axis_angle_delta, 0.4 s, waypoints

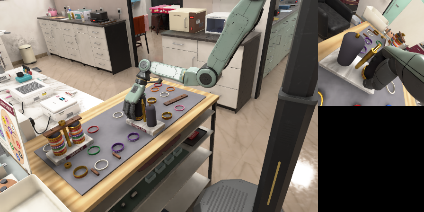R 585 142 61, 1 -1 -100, 15 99 -1, 53, tips 20 19 149, 27 92 150, 5 91 150, -16 85 145. Base. Camera -92 942 723, 48 -71 -51, -85 -52 -7

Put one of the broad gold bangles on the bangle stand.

rotation: -0.54 -0.72 -0.44 0.1; gripper: 5.1; thumb: 0.0 0.0 0.0
base: 0.0 0.0 0.0
